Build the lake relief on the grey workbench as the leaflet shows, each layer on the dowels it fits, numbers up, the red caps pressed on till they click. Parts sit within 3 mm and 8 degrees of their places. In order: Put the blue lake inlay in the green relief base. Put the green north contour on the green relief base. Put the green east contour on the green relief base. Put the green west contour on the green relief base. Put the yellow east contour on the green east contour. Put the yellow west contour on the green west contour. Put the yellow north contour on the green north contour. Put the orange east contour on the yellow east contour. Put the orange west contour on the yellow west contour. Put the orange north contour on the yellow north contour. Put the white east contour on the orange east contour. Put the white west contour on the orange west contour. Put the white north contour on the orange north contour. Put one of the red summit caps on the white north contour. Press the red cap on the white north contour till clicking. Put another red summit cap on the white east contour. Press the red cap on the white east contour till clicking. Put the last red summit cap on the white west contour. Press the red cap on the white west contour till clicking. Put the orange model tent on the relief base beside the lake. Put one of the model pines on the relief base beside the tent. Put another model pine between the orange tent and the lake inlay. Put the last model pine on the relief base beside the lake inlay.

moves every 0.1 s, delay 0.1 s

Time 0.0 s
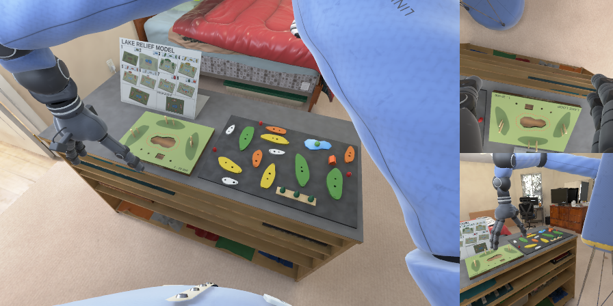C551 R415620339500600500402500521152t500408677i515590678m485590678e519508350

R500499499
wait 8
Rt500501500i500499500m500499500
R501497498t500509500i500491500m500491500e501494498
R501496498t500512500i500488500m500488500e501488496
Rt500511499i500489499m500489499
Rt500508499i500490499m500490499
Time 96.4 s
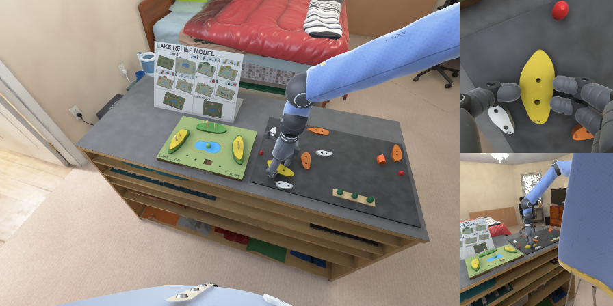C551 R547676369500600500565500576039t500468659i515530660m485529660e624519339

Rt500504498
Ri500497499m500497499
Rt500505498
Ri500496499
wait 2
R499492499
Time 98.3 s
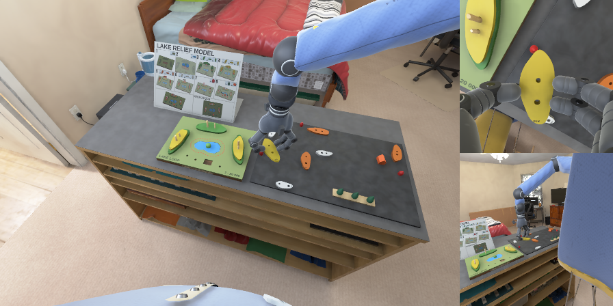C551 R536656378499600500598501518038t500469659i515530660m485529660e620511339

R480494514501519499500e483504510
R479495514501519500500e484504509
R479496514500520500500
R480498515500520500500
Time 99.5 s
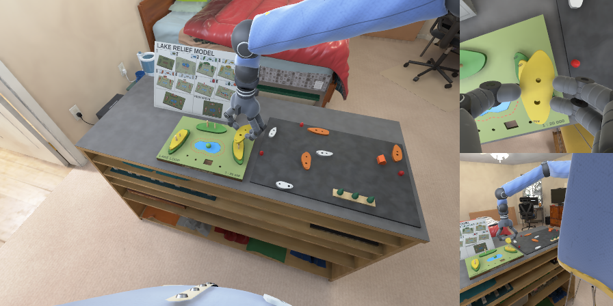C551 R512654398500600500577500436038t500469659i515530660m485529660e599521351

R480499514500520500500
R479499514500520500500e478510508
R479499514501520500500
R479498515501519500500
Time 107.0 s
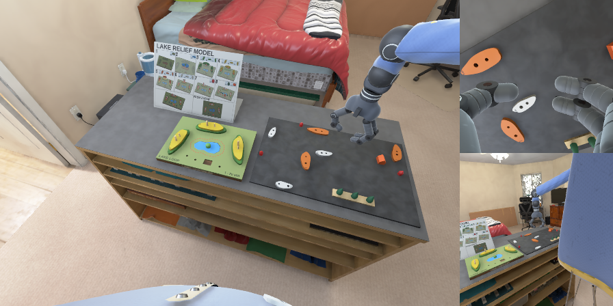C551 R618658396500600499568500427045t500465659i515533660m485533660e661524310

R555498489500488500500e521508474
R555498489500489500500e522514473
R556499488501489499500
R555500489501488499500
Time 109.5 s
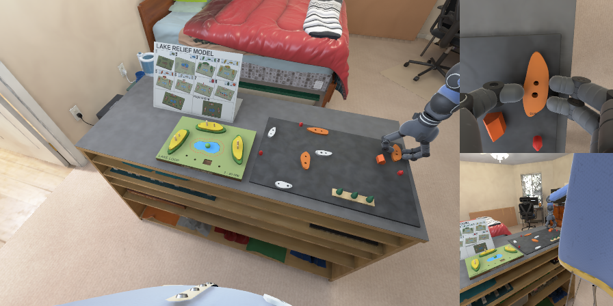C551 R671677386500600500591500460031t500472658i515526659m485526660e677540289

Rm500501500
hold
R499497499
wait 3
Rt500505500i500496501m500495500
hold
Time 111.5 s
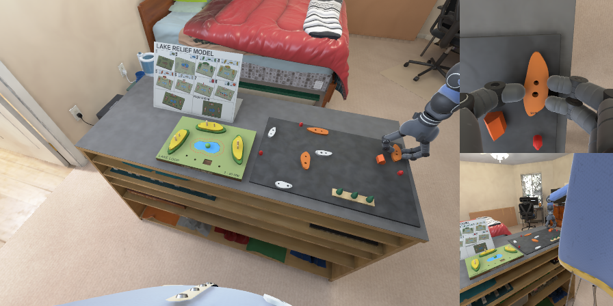C551 R671676386500600500591500460026t500474659i515523660m485523660e677540289

R493471499500508500500
R488463499500514500500
R479462500500518500500e499488499
R471468500499519500500e496490505
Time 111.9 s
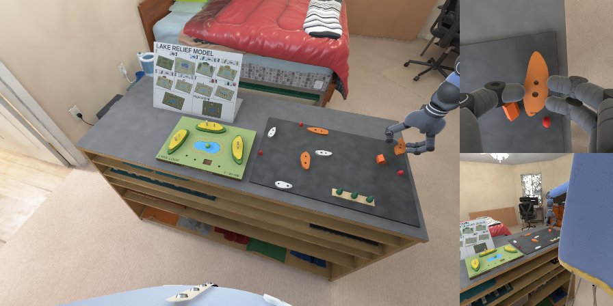C551 R668664386500600500585500447026t500474659i515523660m485523660e678536286

R464475501499519500500e495494508
R460482501499519500500e494497510
R458489501500519500500e494500511
R457492500500519500500
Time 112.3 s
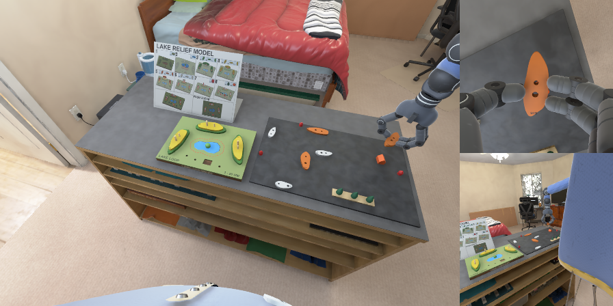C551 R653655387501600500567500425026t500474659i515523660m485523660e677532287

R456495500499519501500
R456497501499519501500
R456499501500519500500
R456499500500519500500e490504517
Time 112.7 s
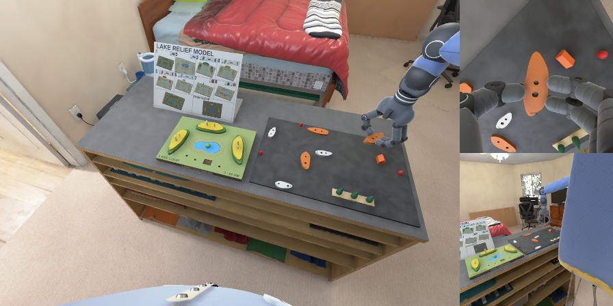C551 R635654387501600500543499410026t500474659i515523660m485523660e674533292

R456498500500519501500e488503519
R456498500500519501500e486497520
R456499500500519501500e483492522
R456499500500519500500e483495522
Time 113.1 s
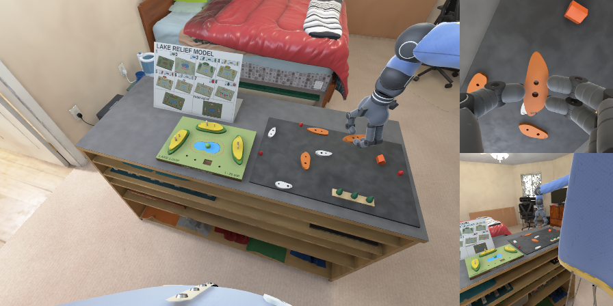C551 R617654388500600500516500401026t500474659i515523660m485523660e670533300

R457498501500519500500e484501521
R456498500500519501500
R457498500500519501500
R456499500500519500500e480498523
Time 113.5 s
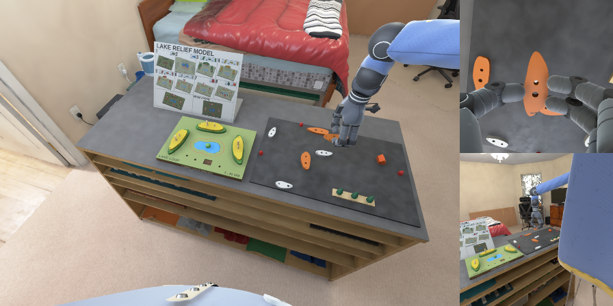C551 R599654389500600500488500401026t500474659i515523660m485523660e663531308

R456499501500519500500e475489525
R456498501500519500500e477494523
R456498499499519500500e480503521
R456498500500519501500e479506521
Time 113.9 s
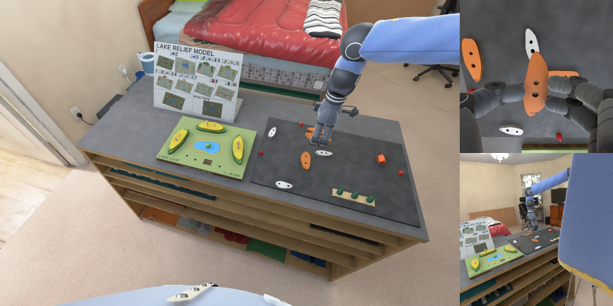C551 R581654389501600500460500408026t500474659i515523660m485523660e654528318

R457499500500519501500
R457499500500519500500
R456499500500519500500e472494522
R455499501500518500500e468490523
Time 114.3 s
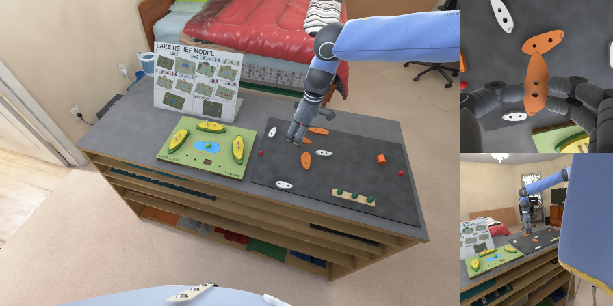C551 R563654390500600500436500423026t500474659i515523660m485523660e644530328

R456498501500518500500e470496521
R457499500500519501500
R457498500500519501500
R457498501500519500500e467500520
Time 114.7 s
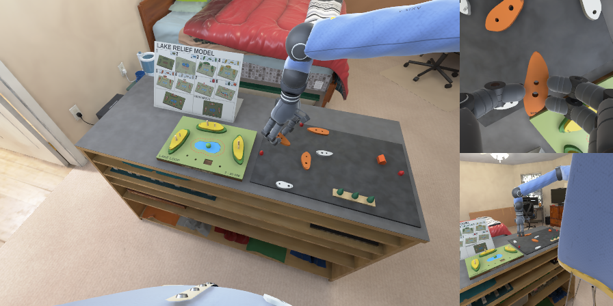C551 R546654390500600500417500444026t500474659i515523660m485523660e632528337

R456499500500519500500e461490520
R455499500500519500500e464495518
R456500500500519500500e467507517
R457502500500519500500e470513516
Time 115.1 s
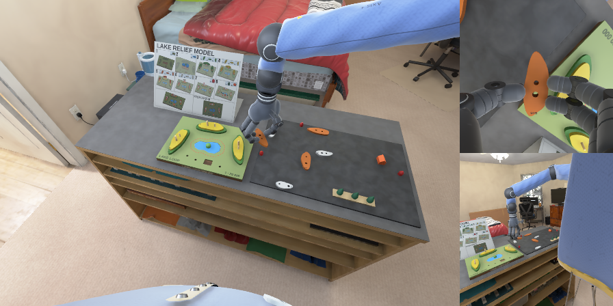C551 R527654391500600499405500469026t500474659i515523660m485523660e617526345

R458504500500519500500e468515516
R460507500501518500500e471516514
R471509500501513500500e479515510
R485511500500507501500e490513505
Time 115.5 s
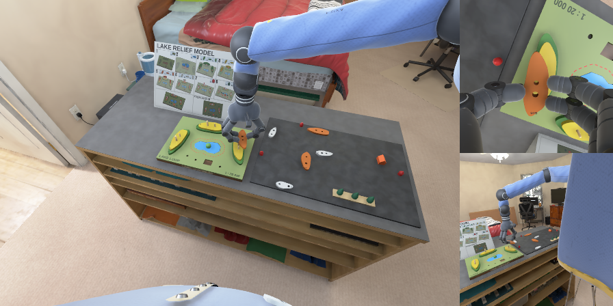C551 R510657392500600500400500495026t500474659i515523660m485523660e604531352

R495507500500503501500e497509502
hold
hold
hold
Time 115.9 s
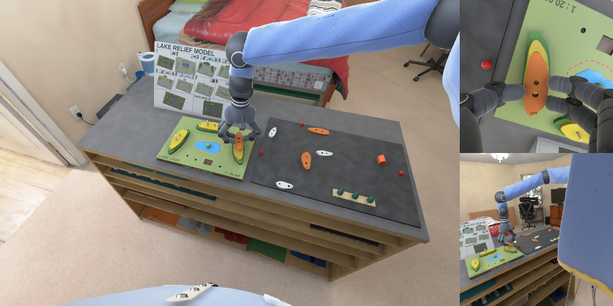C551 R509660392500600500400500500026t500474659i515523660m485523660e601534353

hold
hold
R499499499
hold
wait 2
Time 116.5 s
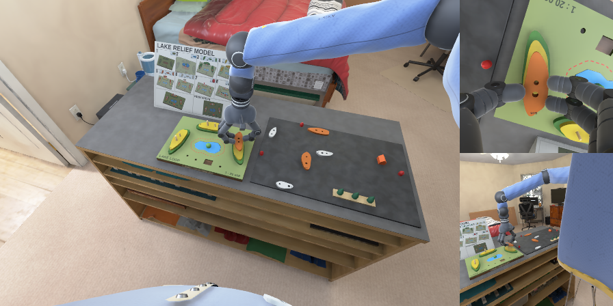C551 R509660392500600500400500499026t500474659i515523660m485523660e601535353

R499501499501501499500
R499503499
R499504499500501499500
R499504500
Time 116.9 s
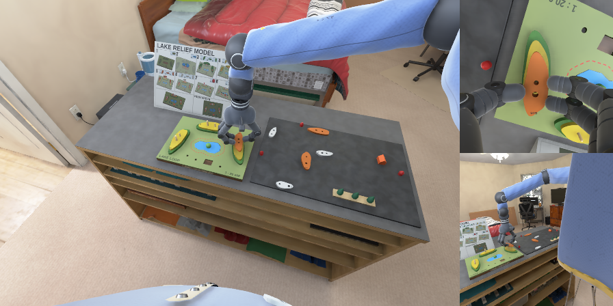C551 R509661392500600500400500500026t500474659i515523660m485523660e601535353

R499505499
R499506499
R499506499
R499505499
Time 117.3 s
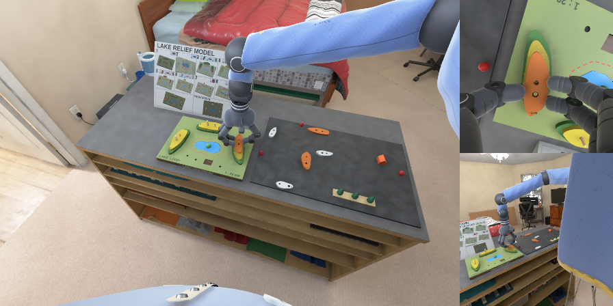C551 R509663392501600500400501501026t500474659i515523660m485523660e600537354

R499506499
R499507499
R499507500
R499506500
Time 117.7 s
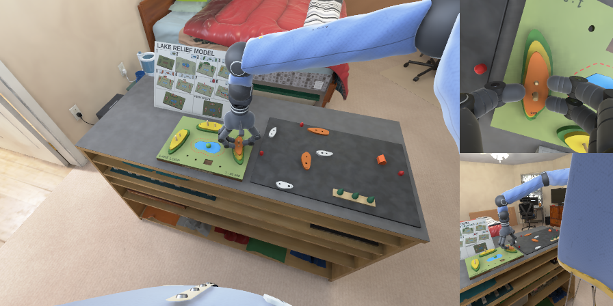C551 R509667392501600500400501501026t500474659i515523660m485523660e600539354

R499503499501500500500
hold
hold
Rt500505497i500497499m500497499
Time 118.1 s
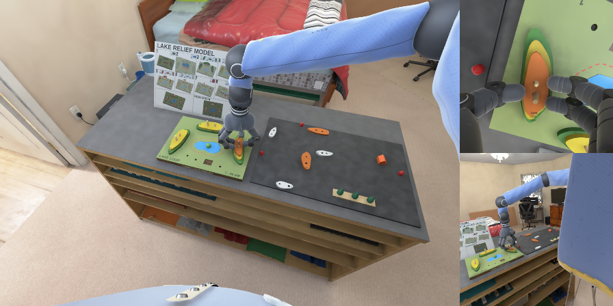C551 R509668392501600501400501501027t500474659i515523660m485523660e600540354

Rt500502499i500499500m500499500
Rt500499500i500501500m500501500
Rt500498500i500502500m500502500
Rt500496500i500504500m500504500
Rt500497500i500503500m500503500
Rt500499500i500503500
Ri500501500
R499497499
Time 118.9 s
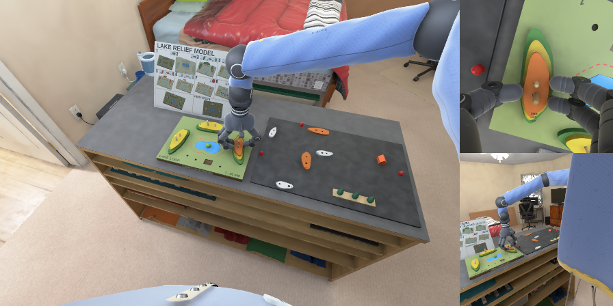C551 R509668392501600501400501501033t500471659i515526660m485527660e600540354

R499489499
R502479500500499500500t500501500
R516476505500494500500
R532479509500488500500e524481489
